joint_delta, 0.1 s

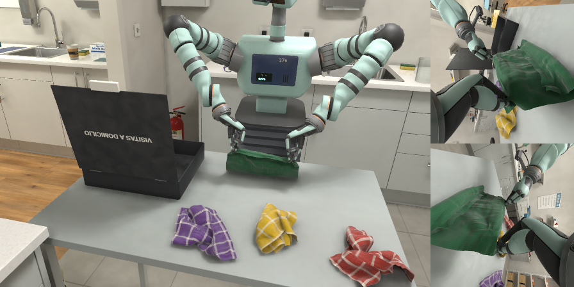R joints 118 53 -131 107 -27 -12 108, 550 -93 121, 52 0 -85, 15 98 10, 0, tips 4 38 104, 15 39 104, 5 39 53. L joints 116 53 -131 109 -22 -18 107, 542 97 106, 52 -1 -85, -20 97 -13, 0, tips 12 -39 104, 14 -50 107, 6 -38 53. Torso joints 250. Base. Camera 1502 36 598, -88 -18 -43, -20 98 1

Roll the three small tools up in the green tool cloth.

R533504459563537411492500t510515495i502486493m500500500 L519504472555538414489501t503486494i502524491m500500500 B500500500
